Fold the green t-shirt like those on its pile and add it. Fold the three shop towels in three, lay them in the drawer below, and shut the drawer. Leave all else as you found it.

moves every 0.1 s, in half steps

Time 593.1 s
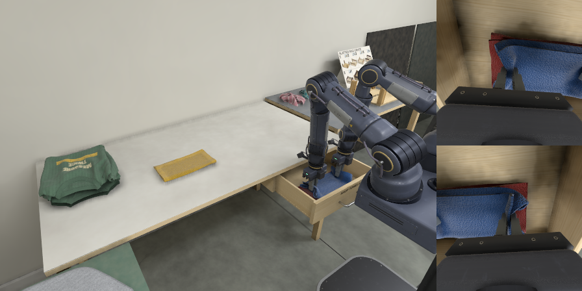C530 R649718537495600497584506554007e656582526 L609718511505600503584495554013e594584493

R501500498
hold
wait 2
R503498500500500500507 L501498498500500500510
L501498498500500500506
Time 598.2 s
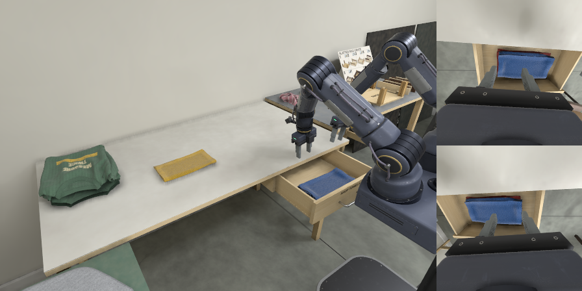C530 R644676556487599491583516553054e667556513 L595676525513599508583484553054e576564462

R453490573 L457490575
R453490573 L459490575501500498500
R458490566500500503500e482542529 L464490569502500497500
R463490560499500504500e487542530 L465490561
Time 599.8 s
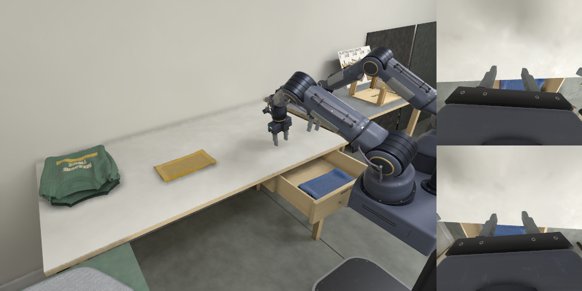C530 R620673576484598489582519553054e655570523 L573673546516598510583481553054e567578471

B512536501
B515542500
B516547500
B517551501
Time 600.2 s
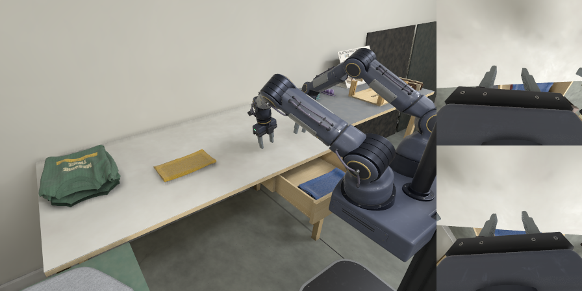C530 R601673572484598489582519553054e637570518 L553673541516598510583481553054e549578466

B519557501
B521559501
B522563501
B522565501
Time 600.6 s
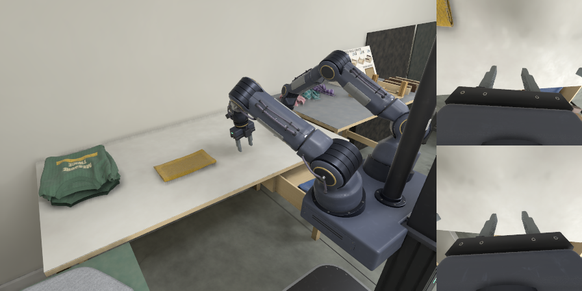C530 R573673565484598489582519554054e610570512 L526673534516598511583481553054e522578459

B522566501
B523567502
B523567502
B523567501
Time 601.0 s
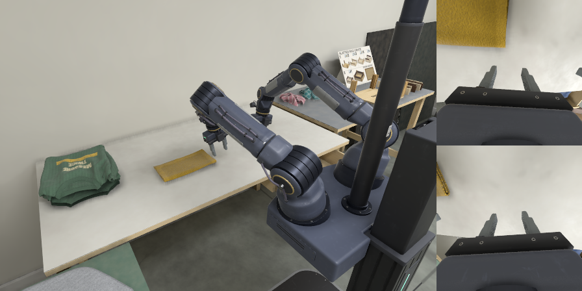C530 R542673557484598489582519554054e579570504 L495673526516598511582481553054e492578451

B523567501
B522565501
B521561501
R506498499 B520559501
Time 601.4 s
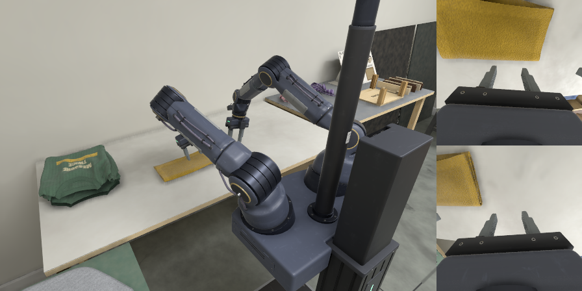C530 R513673549484598489582519554054e550570496 L466673518516598511582481554054e462578443

B519555501
B518551501
B515545501
B513540501
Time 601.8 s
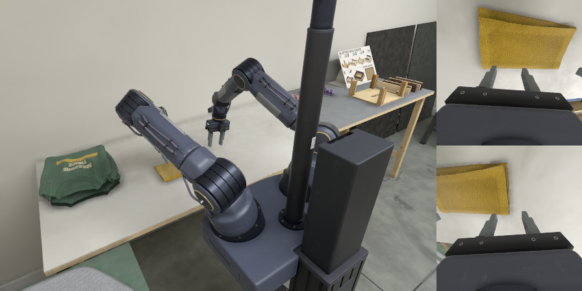C530 R490673543485598489582519554054e527570490 L443673512516598511582480554054e439578437

B512534500
B510529500
B507522500
B505515501
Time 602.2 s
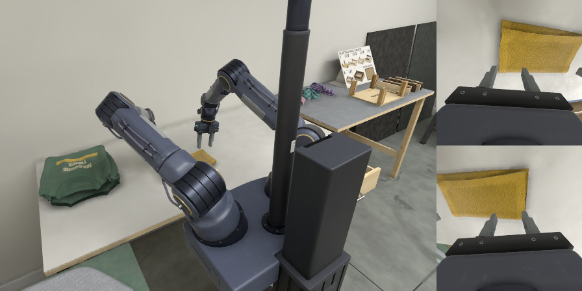C530 R478673540485598489582519554054e513570487 L431673509516598511582480554054e426578434

B503508500
hold
hold
hold
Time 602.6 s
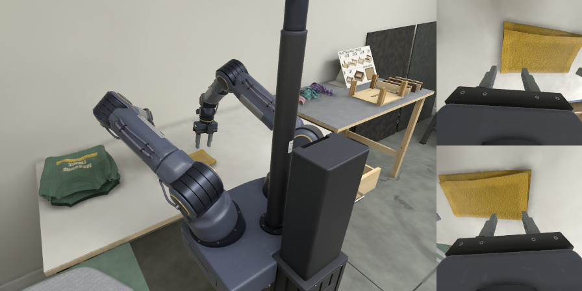C530 R477673540484598489582519554054e511570486 L431673509516598511582481554054e424578433

hold
hold
R506528512 L501528511
R510558526500502500500 L501558521499500502500
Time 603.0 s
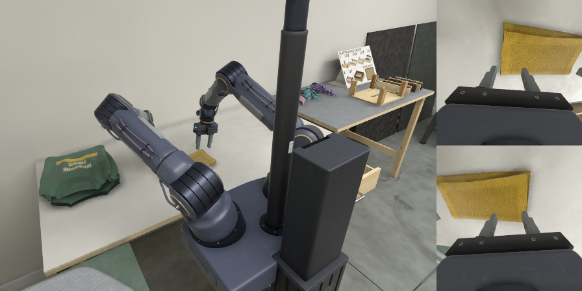C530 R478677542485598489582519554054e511572488 L430677511516598511582481554054e424580434

R512568530 L500568526
R509558525503502500500 L500558523
R508550516 L502550514
R504540508 L499540507500502503500
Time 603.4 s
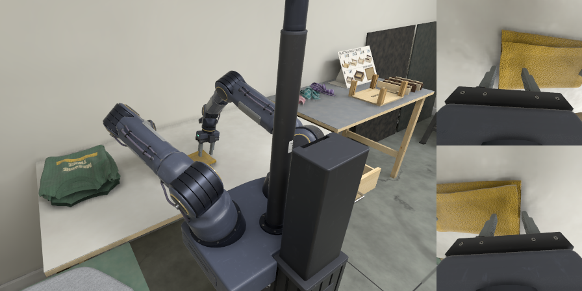C530 R479690547485598490583518553054e510582494 L430690515516598510582482554054e425591441

R502528504 L500528503
R502516501 L503516500500500500500
R501506498 L501506498
hold
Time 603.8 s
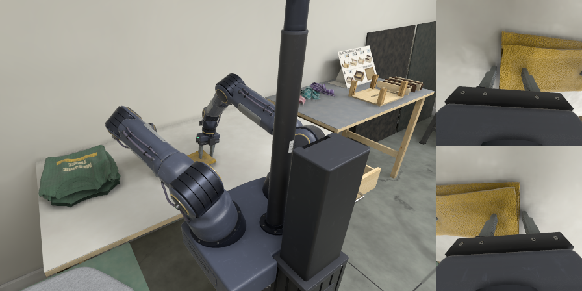C530 R479692547485598491583518554054e510585496 L430692516515598510583482553054e425593443

hold
R502506497500500500493 L501504498500500500493
hold
hold
L501504498501500498497
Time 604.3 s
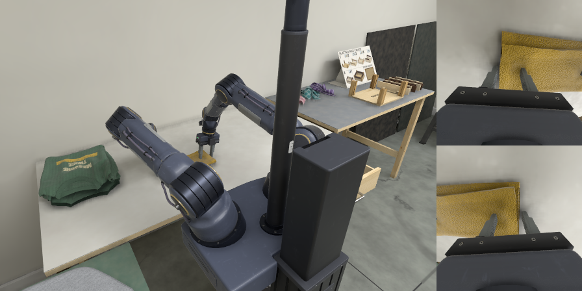C530 R479692547485598491583517554054e510585496 L430693515515598510583482553048e426593443

hold
R500504497499500502497 L502502497500500500500
hold
hold
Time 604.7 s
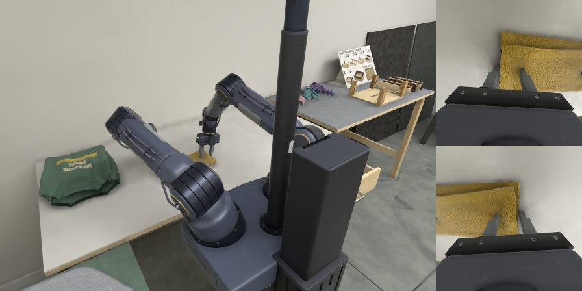C530 R479692547485598491583518553045e510585496 L430693516515598510583482553045e425593443

R501504498500500500494 L501502498500500500494
R498504496499500502500 L504504498501500498500
R499504494498500503494 L504502498502498497494
R497504495496500505500 L507502501502500494500
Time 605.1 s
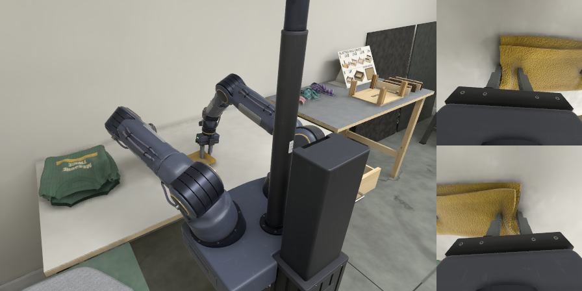C530 R479693547484598490582519553034e511585496 L431693516516598511582481553035e425594442

R498504496496500505494 L506502502502500494493
R495504494496500505500 L508504503504500495500
R497504495496500505494 L506502502504500495494
R493504492495500506500 L508502503504500495500
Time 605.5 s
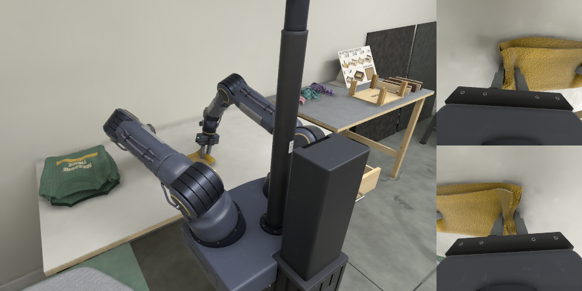C530 R477693546480597487581524553022e512586498 L432693517521597514582475552022e424595442

R497502495498500506494 L507504501502500494493
R493502492498500506500 L507502501502500494500
R496502492496500505492e500506503 L506502499504500495493
R496502492496500505500e496510502 L507502501504500495500
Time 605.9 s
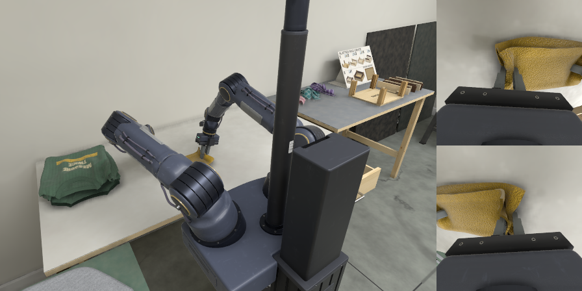C530 R476692546475596484580529552014e513586499 L433693517525596516580471552015e422596440

R497502495496500505500e502508504 L507502501502500497493
R495500494 L509502502
R496500492 L509500502
R498500493500500500490
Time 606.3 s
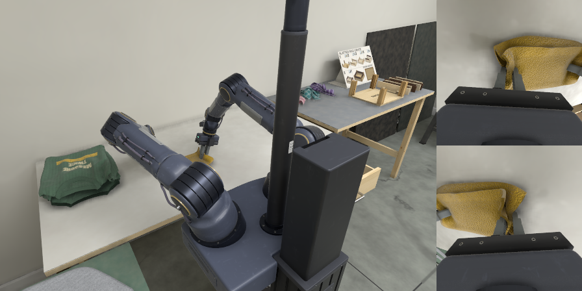C530 R475692545473595483580532552014e514586499 L434692518526595517580469551013e422597440

hold
R500500497500500500495
R500502497500500500494
R501502496500500500494
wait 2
R502500497 L504500498
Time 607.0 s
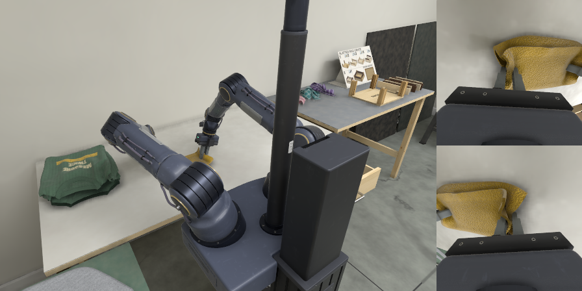C530 R475692545473595483580532552011e514585499 L434692518526595517580469551013e422597440

R502490497500500497500 L504492498
R500478497 L504480498499500502500
R500460497502500497500 L503460500498500503500
R502448497504500495500 L503446500496500505500
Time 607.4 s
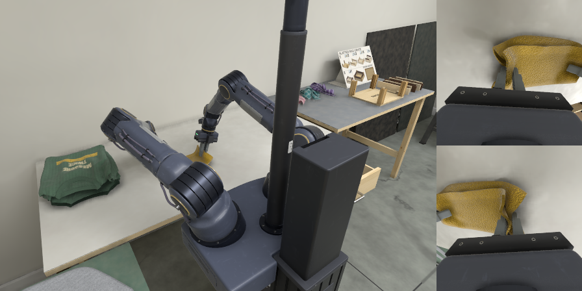C530 R475687545475596484580530552011e513582497 L434687518524596516580471552013e423593440

R500438497505500494500 L503438500496500505500
R500442497502500494500 L504442498496500505500e508470496
R500454497501500496500 L503452500496500505500
R501470498502500497500 L501468498
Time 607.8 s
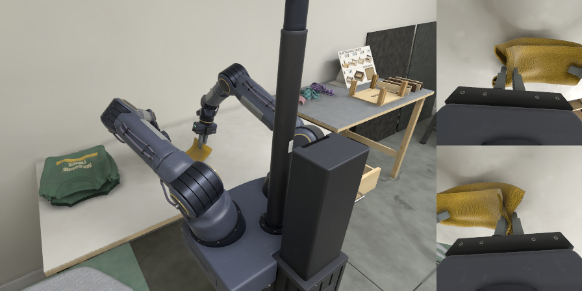C530 R475676544479597486581525552011e513575493 L435676519521597513581475553013e425586439

R501484498 L501486498
L501494498
hold
hold
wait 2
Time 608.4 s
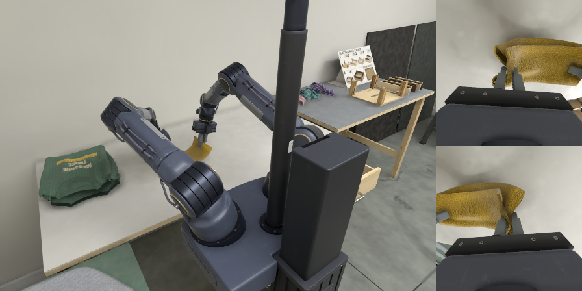C530 R475675544479597487581525553011e513574492 L435675519521597513581475553013e425585439

B498497500
B495492500
B491486500
B488480500
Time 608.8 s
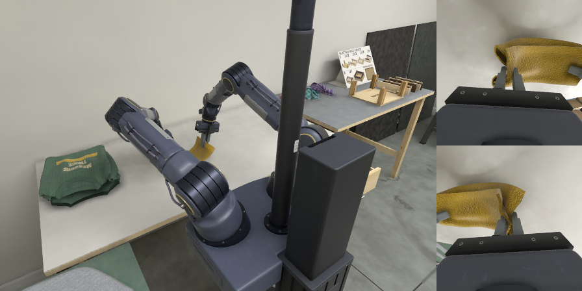C530 R479675544479597487581525553011e517574492 L440675518521597513581475553013e429584439

R506498499 B485475500
B482470499
B478465499
B475460500
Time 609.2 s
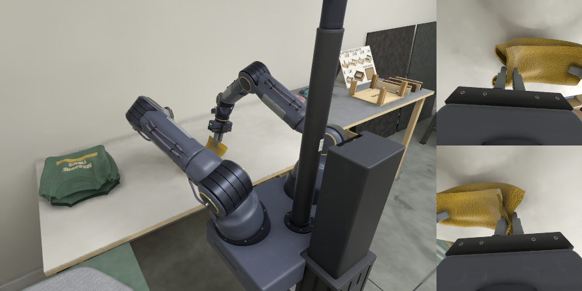C530 R496675545479597487581525553011e532574493 L456675519521597513581475552013e444584440

B472455500
B470451499
B468448499
B467446499
